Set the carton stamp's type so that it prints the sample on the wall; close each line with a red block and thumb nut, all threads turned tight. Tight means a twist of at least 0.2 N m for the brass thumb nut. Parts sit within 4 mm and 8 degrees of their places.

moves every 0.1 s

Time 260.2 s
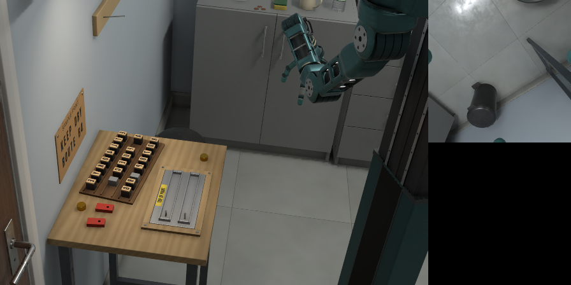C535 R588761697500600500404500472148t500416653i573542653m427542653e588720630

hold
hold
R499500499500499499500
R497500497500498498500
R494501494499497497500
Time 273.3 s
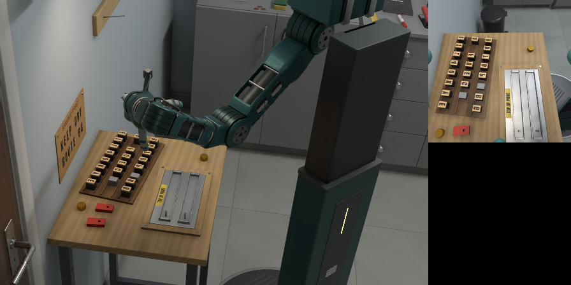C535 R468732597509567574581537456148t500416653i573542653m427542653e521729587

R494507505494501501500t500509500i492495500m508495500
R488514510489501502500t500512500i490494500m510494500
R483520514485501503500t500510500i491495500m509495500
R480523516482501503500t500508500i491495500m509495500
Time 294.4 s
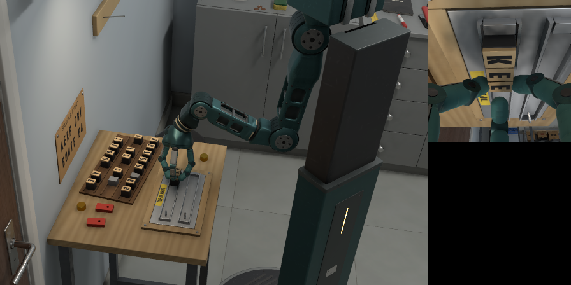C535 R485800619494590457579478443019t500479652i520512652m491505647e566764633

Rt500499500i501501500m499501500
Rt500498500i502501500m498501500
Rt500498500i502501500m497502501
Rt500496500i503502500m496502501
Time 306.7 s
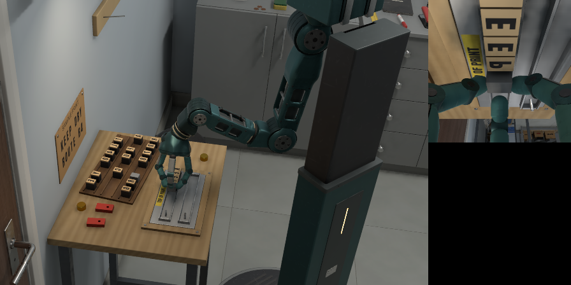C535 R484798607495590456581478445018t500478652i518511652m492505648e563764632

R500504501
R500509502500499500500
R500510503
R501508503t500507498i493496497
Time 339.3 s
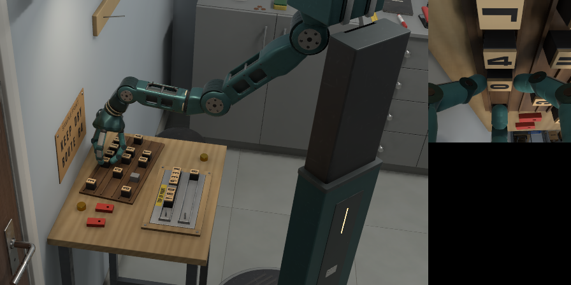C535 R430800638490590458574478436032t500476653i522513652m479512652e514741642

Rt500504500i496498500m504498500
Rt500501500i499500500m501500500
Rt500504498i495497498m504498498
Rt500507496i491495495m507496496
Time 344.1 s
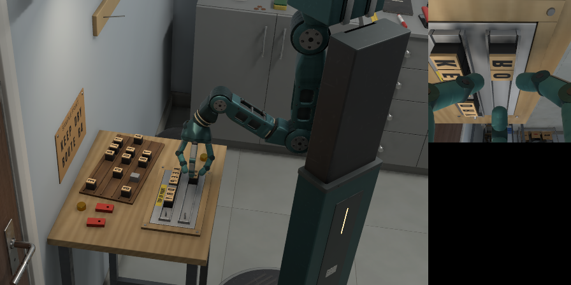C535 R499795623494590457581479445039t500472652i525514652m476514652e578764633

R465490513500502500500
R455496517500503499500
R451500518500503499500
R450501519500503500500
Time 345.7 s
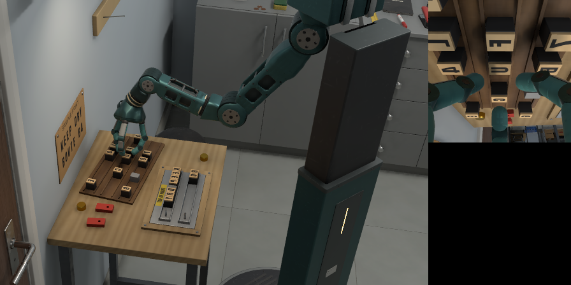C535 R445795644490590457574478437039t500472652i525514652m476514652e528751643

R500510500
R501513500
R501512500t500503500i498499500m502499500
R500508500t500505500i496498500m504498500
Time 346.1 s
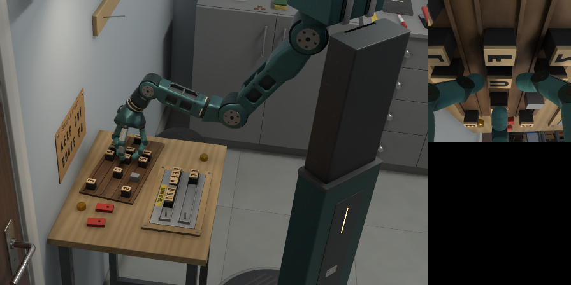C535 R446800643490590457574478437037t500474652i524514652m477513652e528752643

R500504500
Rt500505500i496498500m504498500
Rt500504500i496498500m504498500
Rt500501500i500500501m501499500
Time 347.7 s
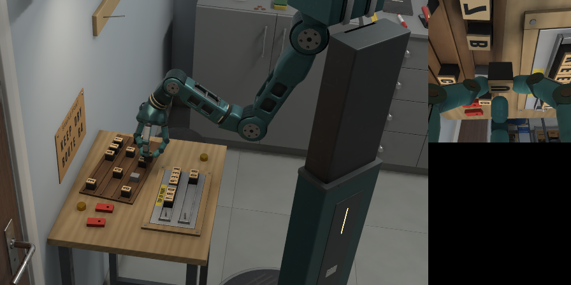C535 R467789633492590457577479440019t500479652i520511652m492505648e543759638

R549501475499496499500
R549501475499497500500
R549500476500497500500
R549501476500496499500
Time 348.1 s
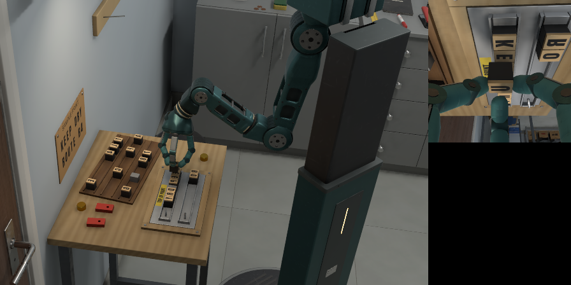C535 R487790622493590457579479443019t500479652i520511652m492505648e562764634

R543504478499496499500
R535509482
R521514490
R508517496
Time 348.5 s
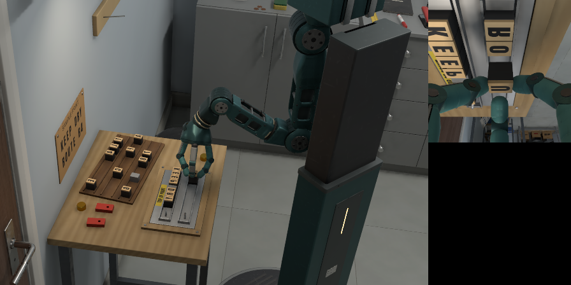C535 R500794616495590457581478445019t500479652i520511652m492505648e577765634

R500513499
R499505500
R499500500500499500500
hold
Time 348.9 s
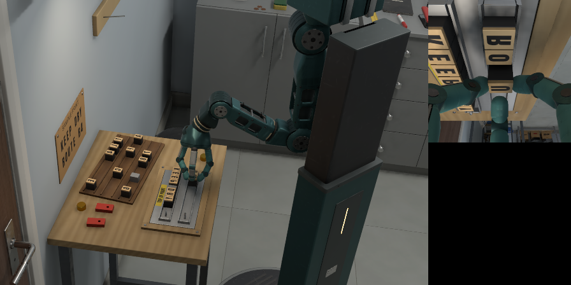C535 R499796615495590456581478446019t500479652i520511652m492505648e578764634

R500500500
R500501501
R499505502500501500500
R499509503
R499509504500501500500
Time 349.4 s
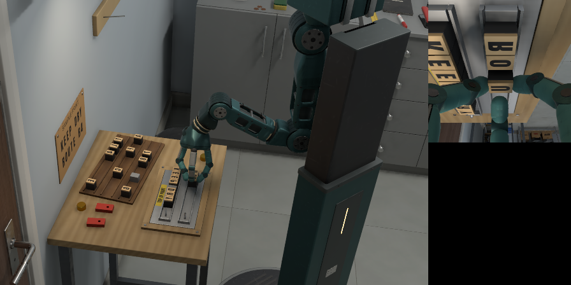C535 R499797616495590456581478446019t500479652i520511652m492505648e579764634

R500508503t500506498i492496497
Rt500502499i497498499
R500502501t500499500i501500500
Rt500499500i501501500m499501500
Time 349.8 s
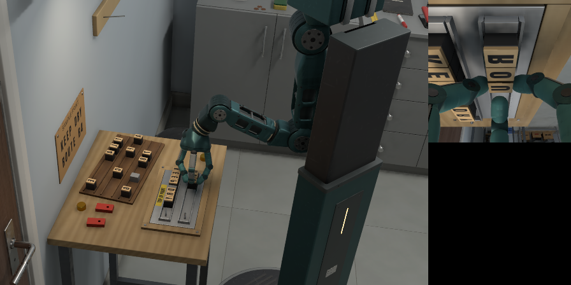C535 R499800617495590456581478445019t500479652i520512652m492505648e579764633

Rt500498500i502501500m498501500
R500500500t500497500i502501500m497502501
Rt500495500i504502500m492504502
Ri504502500m489506503
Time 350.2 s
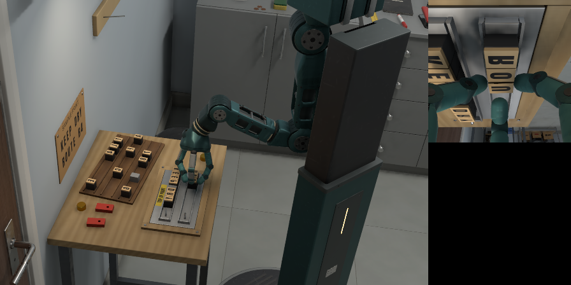C535 R499800617495590456581478445026t500475652i523513652m489507648e579764633

Rt500497500i502501500m489506503
Rm492505503
Ri499499500m495503502
Rm497502501
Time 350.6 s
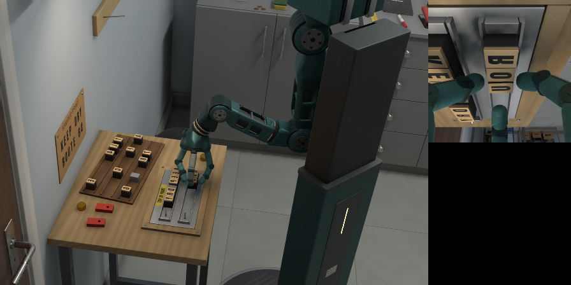C535 R499800617495590456581478445038t500472652i525515652m478513652e579764633

hold
hold
R500490500
R497482502
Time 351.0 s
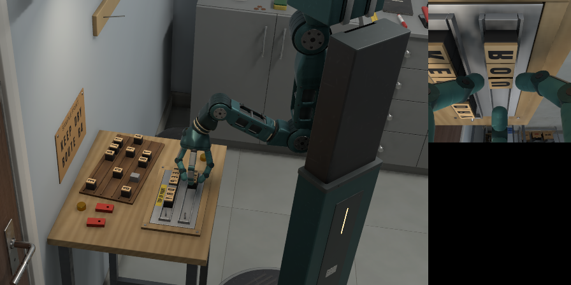C535 R499799617495590456581478445039t500472652i524514652m476514652e579764633

R485482511500501500500
R472488521
R463494528500502500500
R459499530500502500500
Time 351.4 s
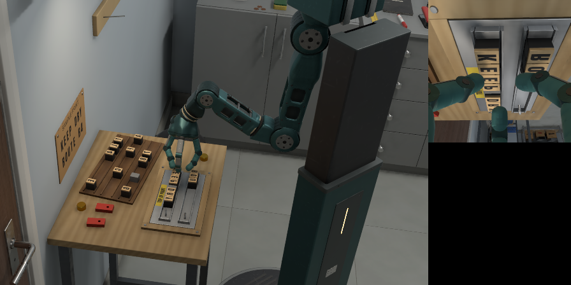C535 R487793626494590456579478443039t500472652i524514652m476514652e567764634

R458501531500503500500
R459501531
R459501531501502500500
R459501531501503500500
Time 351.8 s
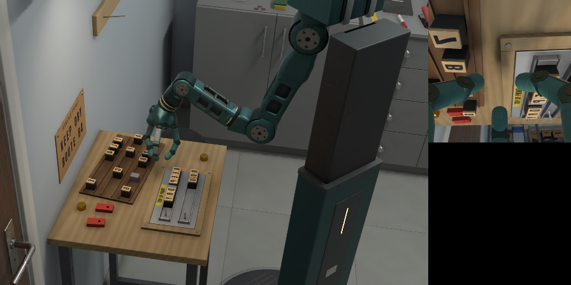C535 R470794640493590457578477441039t500472652i524514652m476514652e550761639

R458501531
R458501531500502501500
R458501531500503501500
R459501531501503501500
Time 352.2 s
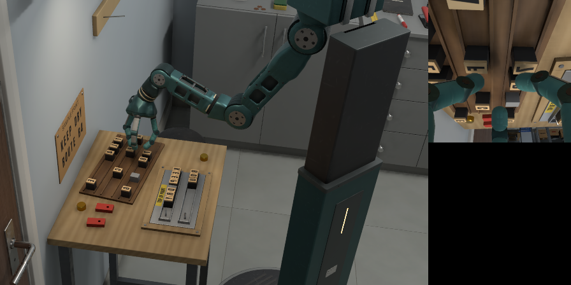C535 R452794653492590456576477439039t500472652i524514652m476514652e534754646

R461501530501502501500
R463501528501502501500
R470500523
R478500516501502500500
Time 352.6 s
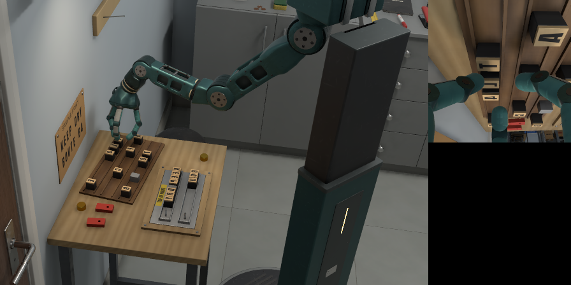C535 R438795664490590457574478437039t500472652i524514652m476514652e520743653

R489501508
R497500503
hold
hold
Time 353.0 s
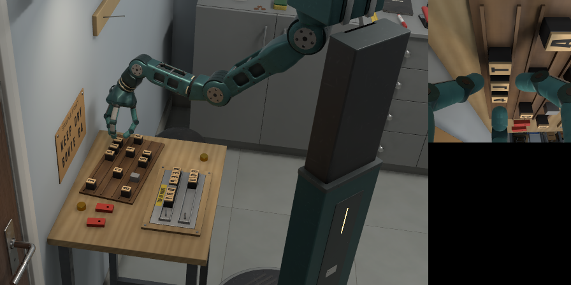C535 R436795665490590458574478436039t500472652i524514652m476514652e517741655

R501505500
R500510500
R500512500
R500510500t500503500i498499500m502499500
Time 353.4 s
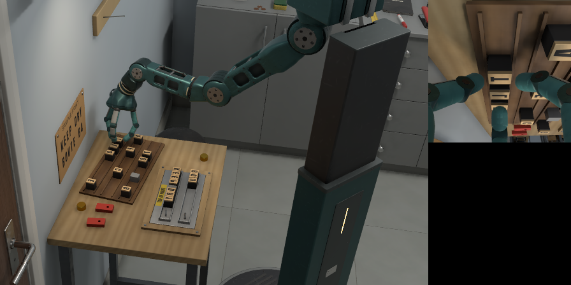C535 R436798665490590458574478436039t500472652i524514652m476514652e517741655

R501508500t500505500i496498500m504498500
hold
R500502500t500505500i496498500m504498500
Rt500504500i496498500m504498500
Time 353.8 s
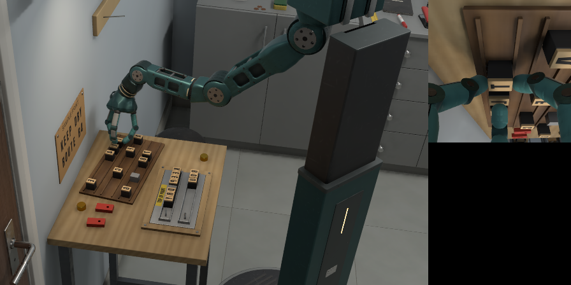C535 R437800665490590458574478436030t500477652i521512652m480512652e517741655

Rt500501500i499500500m501500500
Rt500503498i495497497m503498498
R500500500t500506497i491495496m507496497
Rt500508496i489494494m509495495
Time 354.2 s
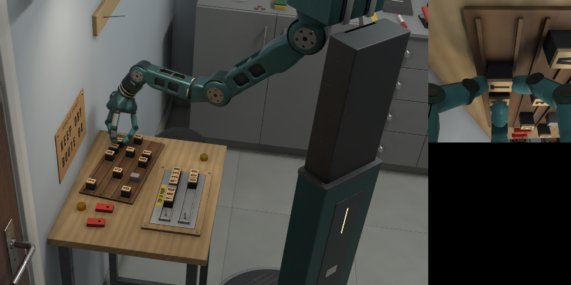C535 R437800665490590458574478436024t500479652i519511652m485509650e517741655

R500497500i490494496m507496497
R500489500t500509497i490494496
R502480499
R510476492t500508497
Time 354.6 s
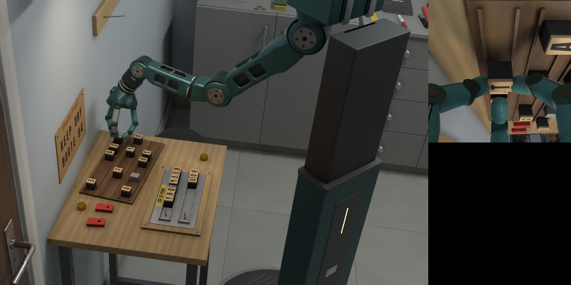C535 R437795665490590458574479436019t500480652i519511652m490506648e517741655

R519478484499499500500
R530486474499498500500
R537494467500497500500
R541500464500497499500
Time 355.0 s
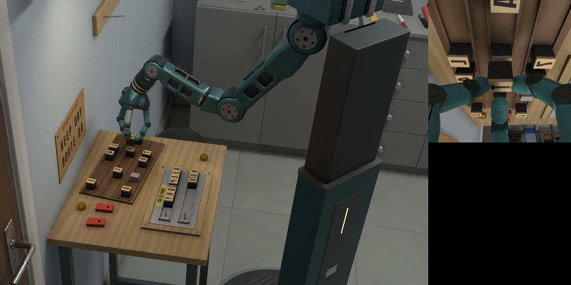C535 R448790655490590458575479437019t500480652i519511652m490506648e528750648

R541501464499497499500
R542501464499497499500
R542500464499497500500
R541500465500497500500
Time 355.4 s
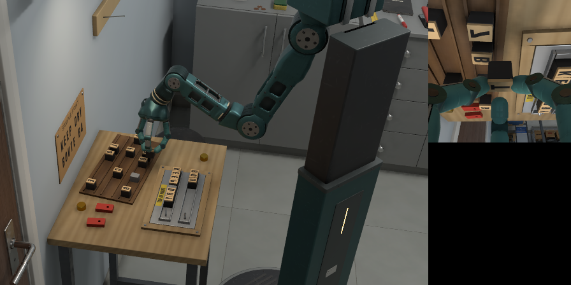C535 R467790638492590457578479441019t500480652i519511652m490506648e543759640

R541500465
R541500464499497499500
R541501465499497499500
R541501465499497499500
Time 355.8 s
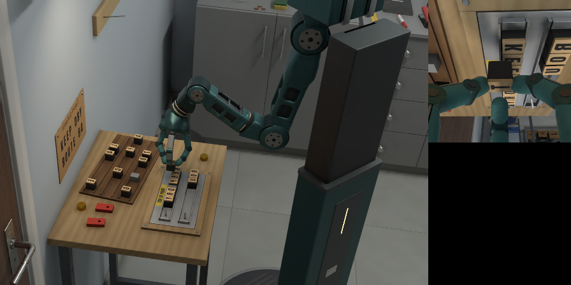C535 R484790623494590457580479443019t500480652i519511652m490506648e559764635

R540501466
R536504469500498500500
R529509474500498500500
R517515485
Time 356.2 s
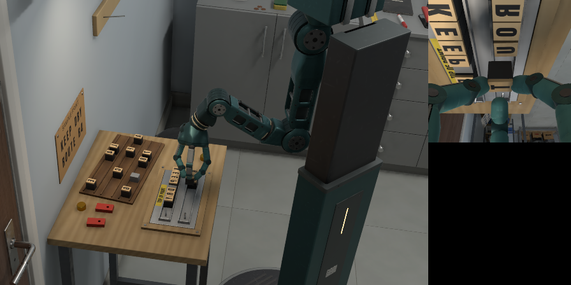C535 R498792611494590457581479445019t500480652i519511652m490506648e574765634

R506517495499499499500
R500512500
hold
R500500500
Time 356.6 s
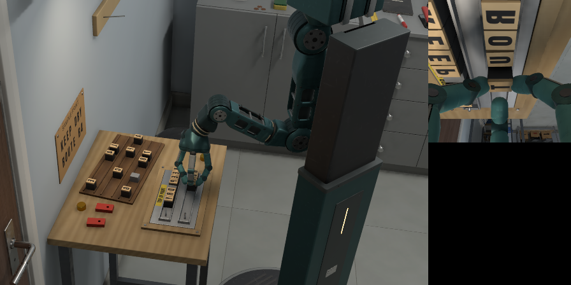C535 R499796611496590456581478446019t500480652i519511652m490506648e577765634

hold
R501500500
R500503503500501500500
R499507505500502500500
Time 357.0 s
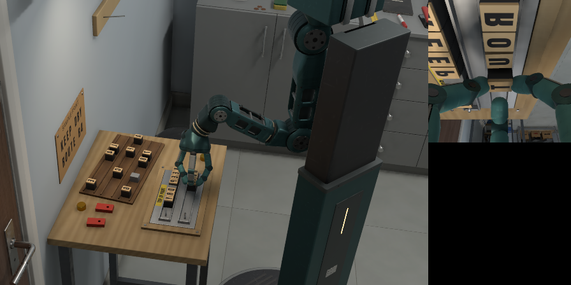C535 R499797611495590456581478445019t500480652i519511652m490506648e577765634

R499508505
R500507503t500506498i492496497
R501504502t500502499i497498499
Rt500499500i501500500
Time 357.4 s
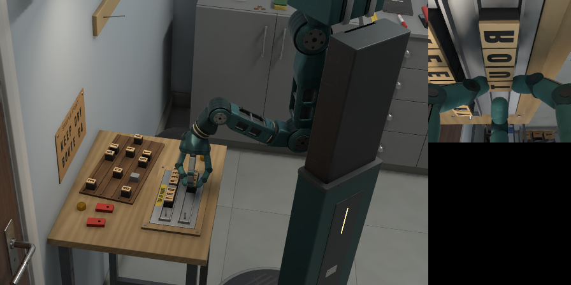C535 R499800612495590456580478445020t500479652i520511652m490506648e578764634

R500500500t500499500i501501500m499501500
Rt500498500i502501500m498501501
Rt500498499m497502500
Rt500495499i504502499m493504501
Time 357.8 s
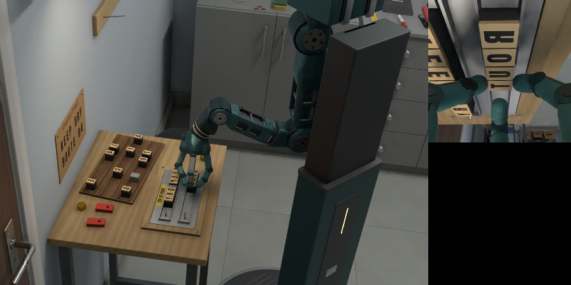C535 R499800612495590456580478445025t500476652i522513652m488507648e579764634

Rt500496500i504502500m491505503
Ri502501500m490506504
hold
Rm495503501
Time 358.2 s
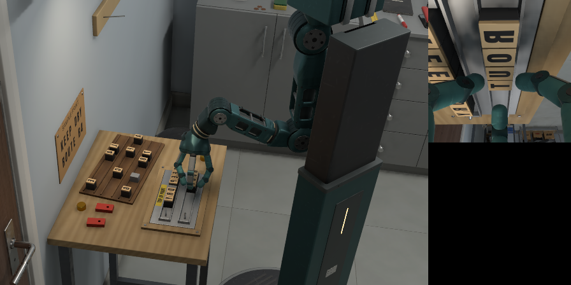C535 R499800612495590456580478445037t500473652i524514652m478512652e578764634

Rt500499500m497502501
hold
hold
R499489500
R494480500
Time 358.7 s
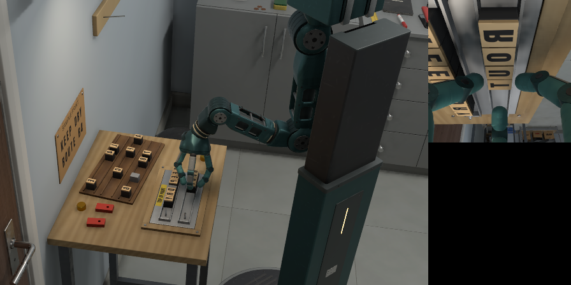C535 R499798612495590456580478445039t500472652i524514652m476514652e578764634

R476482499500501500500
R458492498500502500500
R446498498500503500500
R443501498500503500500
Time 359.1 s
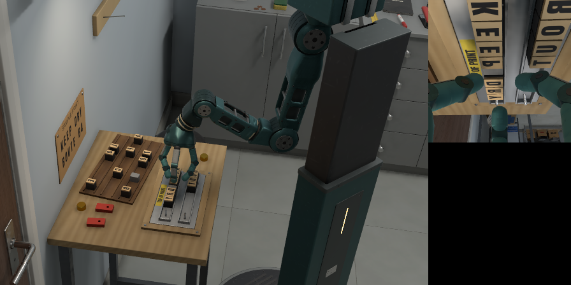C535 R484793612494590456579478443039t500472652i524514652m476514652e562764632

R444501497500503500500
R444501497500503501500
R445501498500503501500
R444501498501503501500
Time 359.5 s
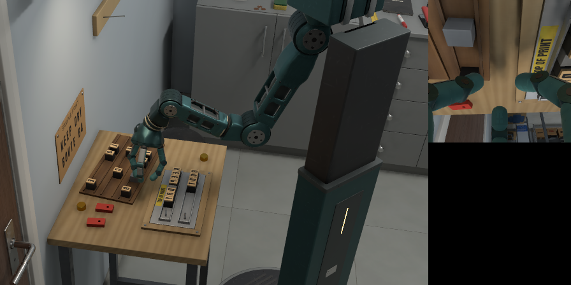C535 R460794611492590456576477440039t500472652i524514652m476514652e541758631

R444501497501503501500
R444501497500503501500
R446501498500503500500
R448501498500503501500
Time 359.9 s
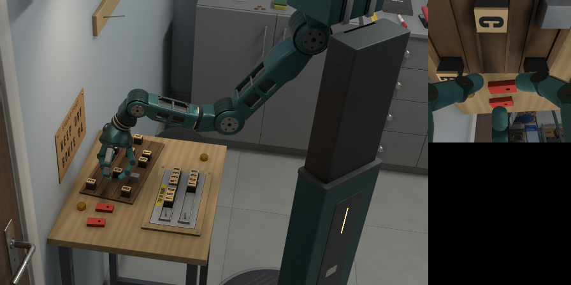C535 R437795610491590457574477437039t500472652i524514652m476514652e520747629

R458501498500503501500
R470501499
R484500499
R495500500501501501500
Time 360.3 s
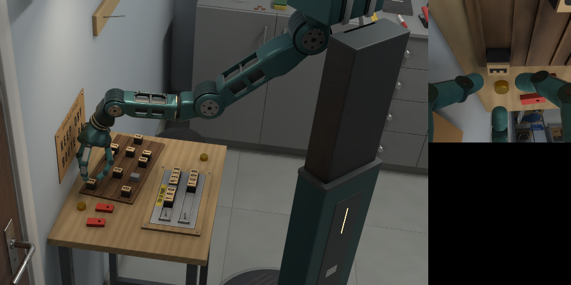C535 R423795610490590457573477435039t500472652i524514652m476514652e507735628

hold
hold
R500505500500499500500
R500510500500498500500
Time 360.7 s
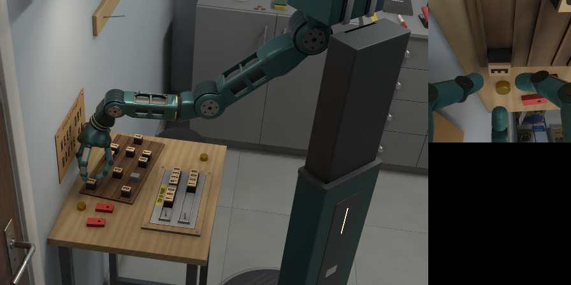C535 R423795610489590458572478434039t500472652i524514652m476514652e508735628

R501512500500498500500
R501511500t500502500i498499500m502499500
R500507500t500504500i496498500m504498500
R500503500t500504500
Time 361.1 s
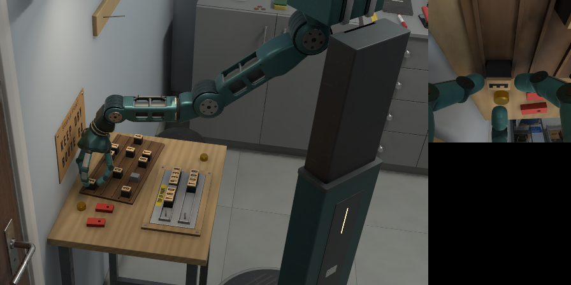C535 R423800610490590458574478436036t500473652i523513652m477513652e507734628

R499501500t500504500i496498500m504498500
R500501500t500504500i496498500m504498500
Rt500504500i496498500m504498500
Rt500501499i497498499m502499499
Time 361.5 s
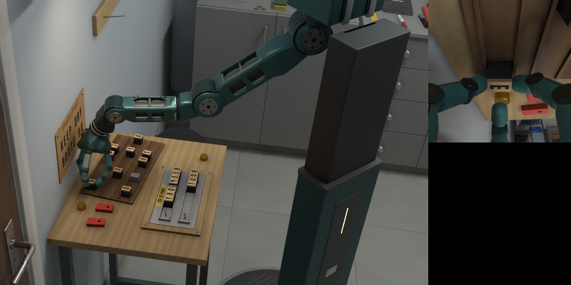C535 R423800610490590458574478436028t500477653i520511653m482511652e507734628

Rt500504498i493496497m505497497
Rt500507496i489494494m509495495
R500498500t500508497
R500488500t500509497
